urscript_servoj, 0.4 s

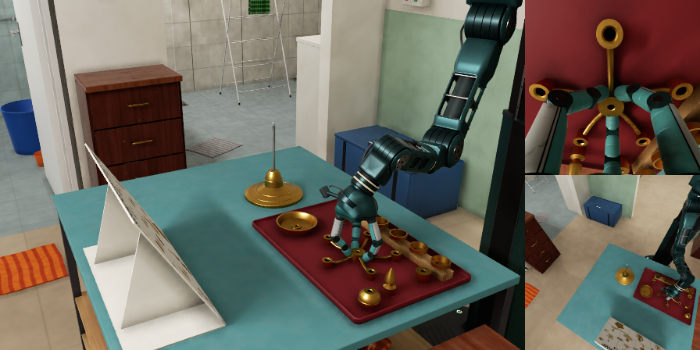R joints -41 28 82 -20 -76 -150, 492 306 22, 0 0 -100, -99 -16 0, 23, tips 0 -14 151, 10 6 151, -28 16 152. Torso joints 688. Base. Camera 809 1338 677, -9 -91 -40, -99 11 -1
servoj([-0.7092, 0.4956, 1.4327, -0.3468, -1.3201, -2.6151])
rq_move(216)
set_thumb([0.000, -0.014, 0.151])
set_index([0.010, 0.006, 0.151])
set_middle([-0.028, 0.016, 0.152])
set_torso([0.688])
set_base([0.000, 0.000, 0.0000])

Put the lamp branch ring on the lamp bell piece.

servoj([-0.6961, 0.5206, 1.5253, -0.3448, -1.4339, -2.6477])
rq_move(241)
set_thumb([0.000, 0.007, 0.138])
set_index([-0.017, -0.009, 0.130])
set_middle([0.003, -0.001, 0.134])
set_base([0.000, 0.000, -0.0001])
